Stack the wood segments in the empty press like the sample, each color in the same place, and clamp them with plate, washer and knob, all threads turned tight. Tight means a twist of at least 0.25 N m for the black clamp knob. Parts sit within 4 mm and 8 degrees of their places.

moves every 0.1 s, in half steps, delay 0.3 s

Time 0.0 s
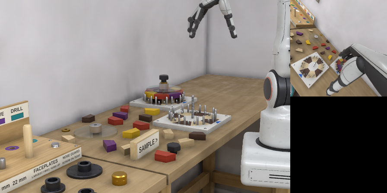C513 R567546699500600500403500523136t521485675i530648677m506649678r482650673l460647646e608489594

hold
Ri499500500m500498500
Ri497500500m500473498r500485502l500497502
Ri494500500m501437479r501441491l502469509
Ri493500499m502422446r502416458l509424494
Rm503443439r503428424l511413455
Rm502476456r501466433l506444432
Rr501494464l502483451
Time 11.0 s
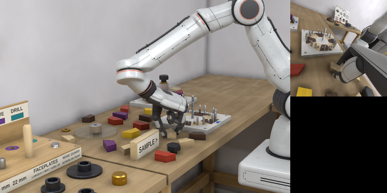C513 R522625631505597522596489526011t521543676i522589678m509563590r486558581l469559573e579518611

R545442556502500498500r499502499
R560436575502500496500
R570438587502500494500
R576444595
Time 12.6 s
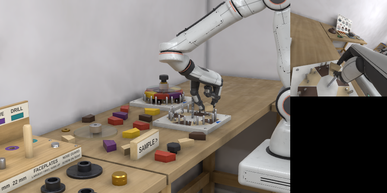C513 R560613680511596524595482527012t520543676i522589678m509565589r485561579l469560572e608507621

R500498502
R500494502
R498488502
R498484502
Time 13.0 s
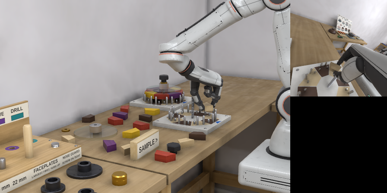C513 R560613680512596524595482527012t520543676i522589678m509565589r485561579l469560572e608507621

R500484502
R502482504
R511474516
R526470533
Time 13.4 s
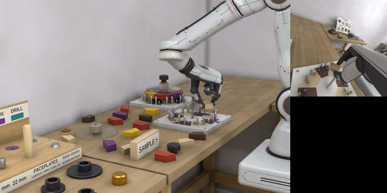C513 R560611680512596525595482527012t521543676i522589678m509565589r485561579l469560572e609507620

R547484558502500502500
R564510575
R568538579504500502500
R559558573
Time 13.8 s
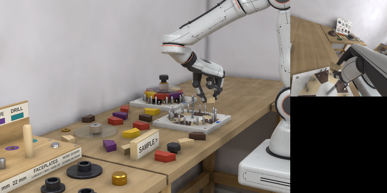C513 R564606686511596524595482527012t522543676i522589678m509565589r485561579l469560572e612506620

R551566562504500500500
R540562548504500500500
R525546529
R513530515
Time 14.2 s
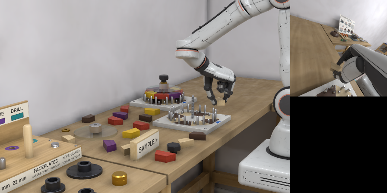C513 R577615703510596525595483527012t522543676i522589678m509565589r485561579l469560572e614506621

R506514506
R502504500
R500500498502500502500
hold
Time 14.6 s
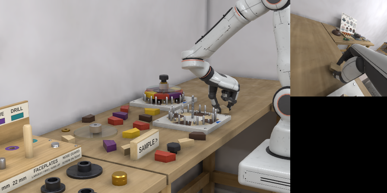C513 R582624709510596526595483526012t522543676i522589678m509565589r485561579l469560572e610507626

hold
hold
hold
R500498500
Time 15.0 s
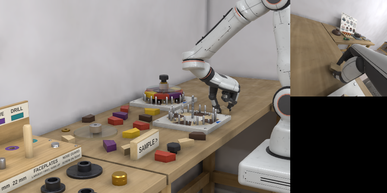C513 R582624709509596527595484526012t522543676i522589678m509565589r485561579l469560572e610507626

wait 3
R500502500
R500506500
R502510498
R502500500
R502498500
hold
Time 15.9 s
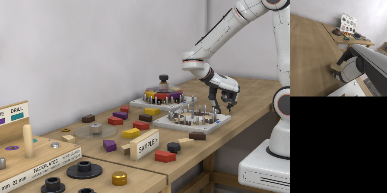C513 R581625709509596527595484526012t522544676i522589678m509565589r485561579l469560572e610507626

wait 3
Rt501511497i501489497
R502496498t500504499i500496499
Rt500499500i500501500
R500494500t500499500i500501500
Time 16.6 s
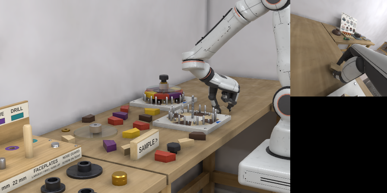C513 R582625709509596527595484526012t522544676i522589678m509565589r485561579l469560572e610507626

R500488500t500499500i500502500
R502480500t500498500i500502500
R502468500t500495500i500505500m500499502r500499501l500499501
R502462500t500492500i500507500m500497505r500498506l501497504
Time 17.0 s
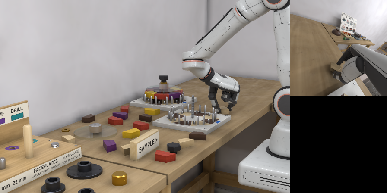C513 R582624708509596527595484526015t522542676i522591678m509565589r485561579l469560572e611507626

R500474500m500496508r500498505l502496506
R500492500m500498511r500498509l501498507
Rt500499500m499500509r500500506
Rm499502506r500500505l500500503
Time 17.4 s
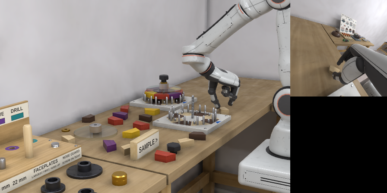C513 R582618708509596527595484526021t522537676i522596678m509563591r486560581l468558574e614506623

R502502500498500500500t500503500i500496500m499501505r500499505l501499505
R508516504494498504500t499505500i499494500
R512530509492494508500l501500503
R512534507494496506500t500504500i500494499
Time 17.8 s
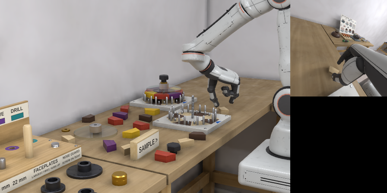C513 R582617708509596527595484526026t522534676i522600678m509561602r486559590l469556581e614506623

R508528502t500503500i500493499
R502516500t500498500i500494500
R500506500i500496500
Ri501495500
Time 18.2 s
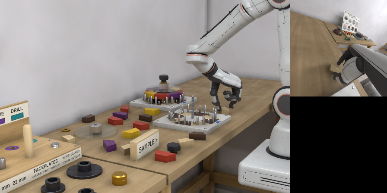C513 R583622710505597523595488529018t521538676i521594678m509561605r486557594l470555585e614506624

Ri501494500
hold
Rt500503500i499498499
Rt501509499i501494498m500500497r500500498l500500498
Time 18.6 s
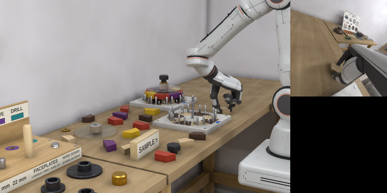C513 R583625710505597523595488529016t521537676i522588678m509562605r486557594l470555585e613507625

Rt501515497i501489496m501499495r500500496l501500496
Rt501516496i502487496m500500495r500500496l501501496
Rt501516496i502485495m500500495r500500496l502501496
Rm500500495r500500496l501501496
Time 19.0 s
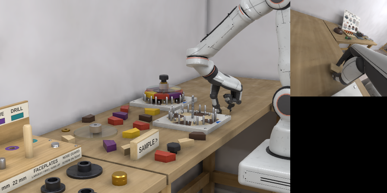C513 R583625710505597523595488529015t521537677i522585678m508562605r486557593l470555585e613507625

Rr500501496
Rm500500496r500501496l500500497
R502498498m500500496r500501496l500501497
R500490496
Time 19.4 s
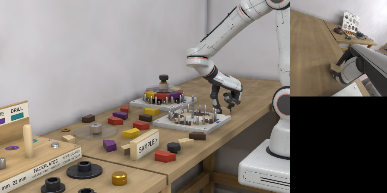C513 R583625710505597523595488529013t521539676i522585678m509562599r486557588l470556579e613507625

R496478492m500500496r500501496l500501497
R483464477
R472454457500500498500m500501496r499501497l500501498
R465452432500502496500
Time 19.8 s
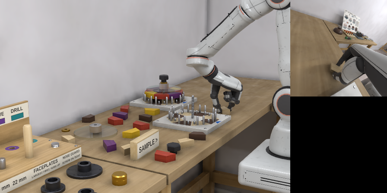C513 R583624709505597523595488529013t521539676i522585678m509562594r486558583l470557575e614507624

R462456412500504494500m500502498r499502499l500501499
R460470408500504494500
R456484416500502496500
R445498436498502496500
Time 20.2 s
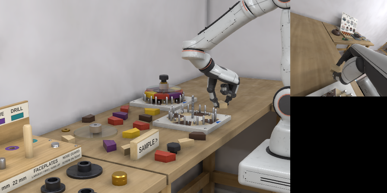C513 R578615700506597523595487528014t521539676i522585678m509563590r486559580l469559573e617506620

R436508461498502496500
R447516480498502498500
R470516491
R490510496
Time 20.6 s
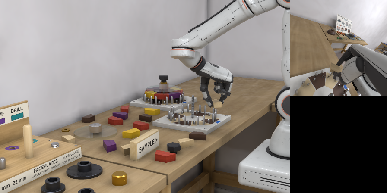C513 R569610682511596525595483526014t521539676i522585678m509564589r485560580l469559572e616506618

R498504500
hold
hold
hold
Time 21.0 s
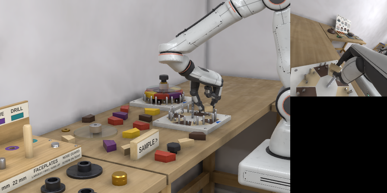C513 R561613679512596524595481525014t521539676i522585678m509564589r485560580l469559572e608507621

R502504498
R502508498
R502510498
R502508500
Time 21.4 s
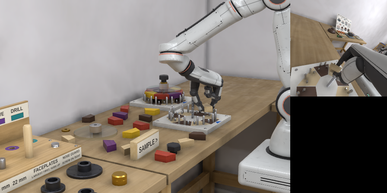C513 R561613679512596524595482526014t521539676i522585678m509564589r485560580l469559572e608507621

R500506500
hold
R498502500
R500504500
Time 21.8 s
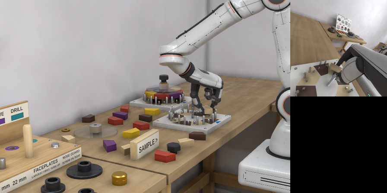C513 R561616679512596524595482526014t521539676i522585678m509564589r485560580l469559572e607507621

R500508500
R502510500
R502512500
R502512500
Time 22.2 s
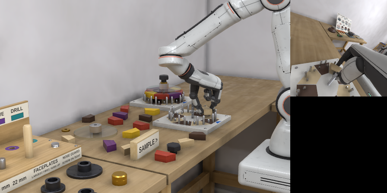C513 R560616679512596524595482526014t521539676i522585678m509564589r485560580l469559572e606507621

R504510500
R506510498
Ri502488496r500501499
R502498500
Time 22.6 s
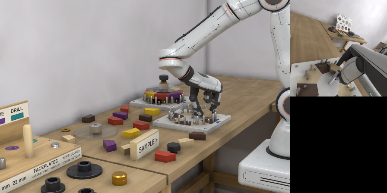C513 R560619679512596524595482526014t521539676i522584678m509564589r485560580l469559572e605508622

R504496500
hold
hold
hold
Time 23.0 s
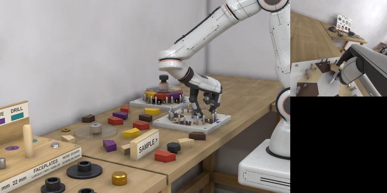C513 R560620679512596524595482526015t520538676i523583677m509564589r486561579l469559572e604508622

hold
R506476500
R506458500
R504466500t503517496
R500488500
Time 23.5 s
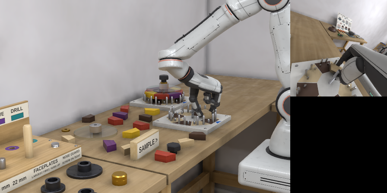C513 R560619679512596524595482526015t520538676i523584677m509564589r486561579l469559572e605508622

hold
hold
R502494500
R502488500
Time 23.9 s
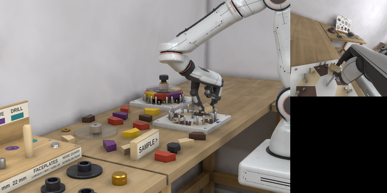C513 R561613679512596524595482526014t521539676i523584678m509564589r486561579l469559572e608507621

R502482500
R502478500
R500476500
R502476504
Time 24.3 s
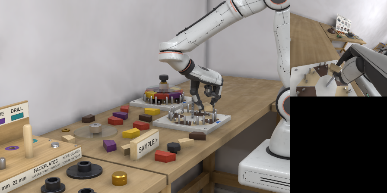C513 R561612679512596524595482526014t521539676i523584678m509564589r486561579l469559572e609507620

R515472517
R530468537500500502500
R547484562502500506500
R562510579504502508500
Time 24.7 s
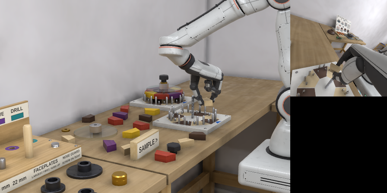C513 R561607680512596524595482526014t521539676i523584678m509564589r486561579l469559572e611507620

R566540583506502510500
R562560579506500510500
R551568566506500508500
R540564550506500506500
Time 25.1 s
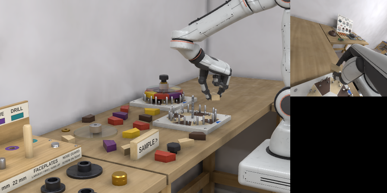C513 R571606694507597525596487525014t521539676i523584678m509564589r486561579l469559572e617506619

R526548533
R515528517
R506514506502500500500
hold
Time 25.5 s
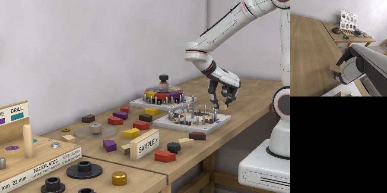C513 R581620708501596527597492525014t521539676i523584678m509564589r486561579l469559572e617506621

hold
hold
R502500500
R502504500
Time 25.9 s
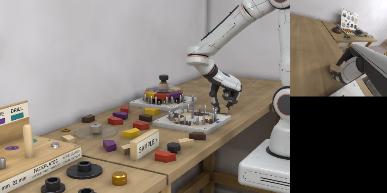C513 R582623709501596528597492525014t521539676i523584678m509564589r486561579l469559572e615506623

R500508500
R500512500
R500512500
R502510500
R500500500
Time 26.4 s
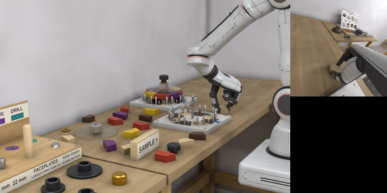C513 R582624709501596528597492525014t521539676i523584678m509564589r486561579l469559572e615506623

hold
R502500500
hold
hold
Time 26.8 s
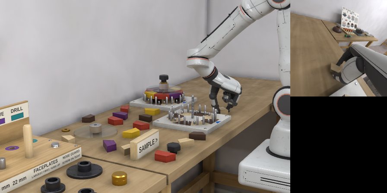C513 R582625709501596528597492525014t521539676i523585678m509564589r486561579l469559572e614506624

hold
Ri502487497
R500498498t501507499i500494499
Rt500499500i500500499
R500496500i500500499
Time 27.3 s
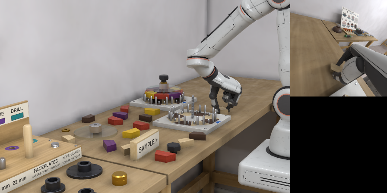C513 R582625709501596528597492525014t521539676i523585678m509564589r486561579l469559572e614506624

R500494500t500498500i500501500
R502488500t500498500i500502500
R502480500t500497500i499503500
R502468500t500493500i499511500m500501504r500499502l500499502
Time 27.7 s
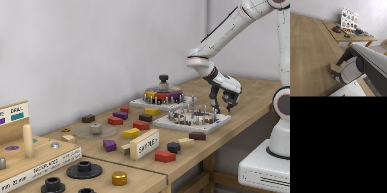C513 R582625709501596528597492525017t521537676i522586678m509564589r486561579l469559572e614506624

R500460500t500495500m500498509r500497509l501497508
R500474500t501499500m500495509r500498507l501498506
Rt500502500i500503500m499498509l502497506
Rm499502505r500498505l501498504
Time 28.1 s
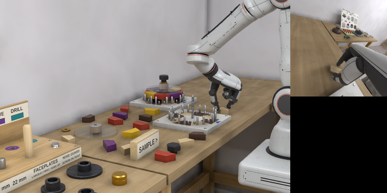C513 R582620709501596528597492525022t521534676i522591678m509565590r486561580l469559573e616506622

Rm500502505
R500502500500496500500t500503500i500496500m500500505r500499506l500501504
R498514502496484496500t500505500i500495500
R496528502492474492500i500495500
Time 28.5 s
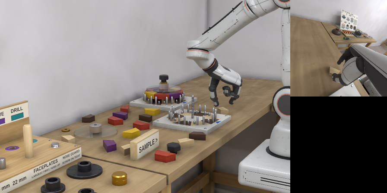C513 R582617709501596528597492525026t521533676i521599678m509562601r486558588l470555580e618506620

R496532502494480494500t500504500i500494500
R498526500t500503500i500494500
R500514500t500503500i500494500
Rt500504500i500494500
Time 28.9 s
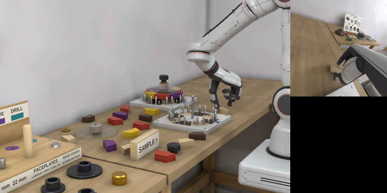C513 R581620709501597525593490535020t521537676i522596678m509562605r486557594l469556584e617506621

R502500500t500504500i500497500
Rt500502499i500495498m500500499
Rt500508498i501490497m500500496r500501497l501500497
Rt501513496i502485495m500499495r500500496l501501496
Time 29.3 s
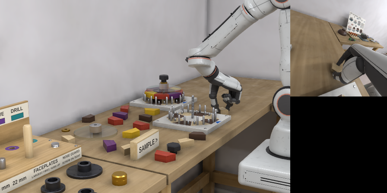C513 R581624709501597525592489538014t521540677i522590679m509562606r486557594l469556584e616506622

Rt501515496m500500495r500500496
Rt501516496m500500495r500500496l501501496
R500498498t502516496i502487496m500500495r500500496
R498488496m500500496r500501496l501501497
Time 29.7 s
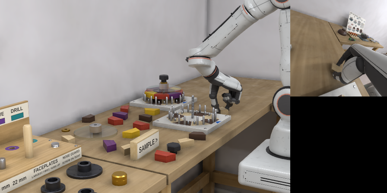C513 R581624709501597525592489538012t521541676i522587678m509562602r486557591l470556581e616506622

R496476492m500500496r500501496l500501497
R487460481500502498500m500500496r500501496l500501497
R474448465
R459440446500502498500m500500496r499501496l500501497
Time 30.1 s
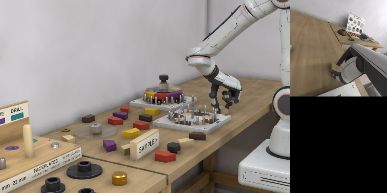C513 R581623709501597525592489538012t521541676i522587678m509562596r486558586l470557578e616506621

R451440430500504498500
R444458423500506496500m500501497r499502498l500501498
R442480421500504496500
R449508430498504498500m500502498r500502499l500500499
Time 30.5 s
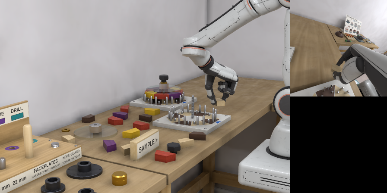C513 R574611700503597525592488537012t521541676i522587678m509562592r486558582l469559574e620506618

R459526442498502498500
R472530463
R487524481
R498512494
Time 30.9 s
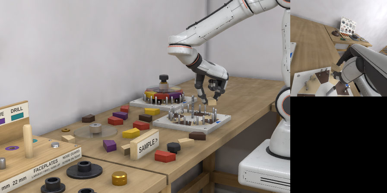C513 R563608684506596526593485533013t521541676i522587678m509564589r486560580l469559572e617506618

hold
hold
R500500500
R500504500498502502500
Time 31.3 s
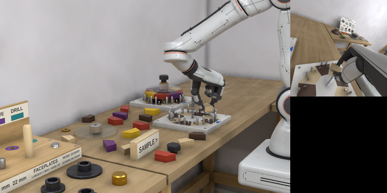C513 R560613680507596526593484533013t521541676i522587678m509564589r486561580l469559572e613506619

R500508500
R500510502
R500510500
R500508500
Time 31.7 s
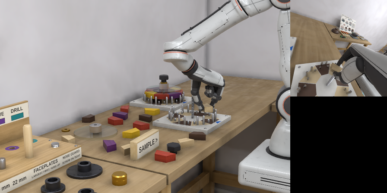C513 R560613679506597525593486533013t521541676i522587678m509564589r486561580l469559572e613506619

R500504500
R498502500
R498504500
R500508500
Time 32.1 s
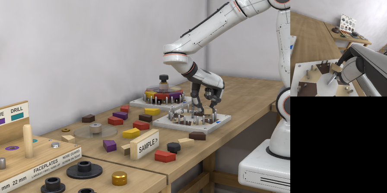C513 R560615680506597525593485533013t521541676i522587678m509564589r486561580l469559572e611506619

R502510500
R502510500
R502510500
R502510500
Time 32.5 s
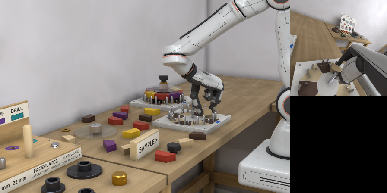C513 R559617679506597525593485533013t521541676i522587678m509564589r486561580l469559572e610507620

R504508500
R504504500
R502502500
hold
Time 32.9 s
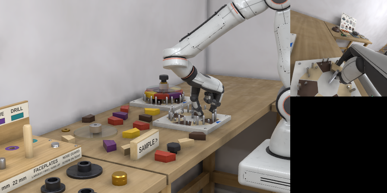C513 R560619679506597525593486533013t521541676i522587678m509564589r486561580l469559572e609507620

hold
R506500500t502512497i501490497
R508500502t501504499i501497499
R508498502t500499500i500501500
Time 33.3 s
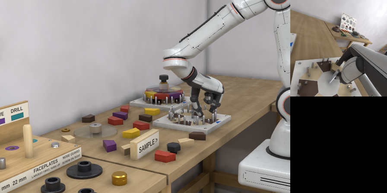C513 R560620680506597525593486533013t521541676i522587678m509564589r486561580l469559572e609507620

R510496502i500502500
Rt500499500i499503500
Rt500499499i499504500
hold
